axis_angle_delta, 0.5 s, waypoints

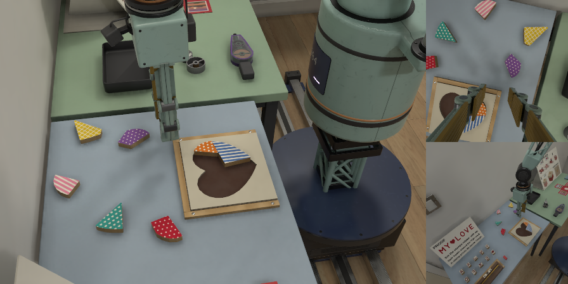R 553 298 877, -1 1 -100, 7 -100 -1, 53. Base. Camera 586 990 1511, -12 -69 -71, -99 17 1

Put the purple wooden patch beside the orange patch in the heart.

position: 6.5 -3.1 -2.2; rotation: 0.00 -0.04 1.00 30.3
base: 0.0 0.0 0.0
